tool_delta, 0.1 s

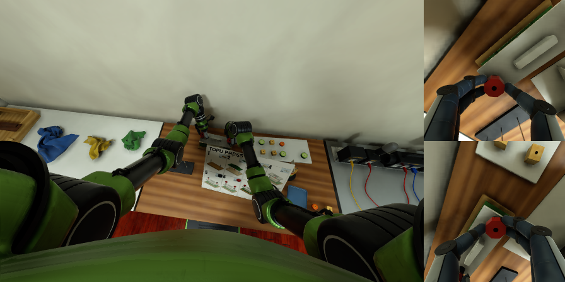R 109 848 465, 0 100 0, 41 0 -91, 28, tips 0 -22 145, 12 21 147, -12 24 147. L -57 848 503, 0 100 0, 52 0 -85, 28, tips 0 24 145, 12 -21 146, -12 -21 147. Base. Camera 956, 0 88 47, 100 0 0

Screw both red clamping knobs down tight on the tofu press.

R500501500499501468505t500497500i500503500m500503500 L500501500500501468505t500503500i500497500m500497500 B500500500
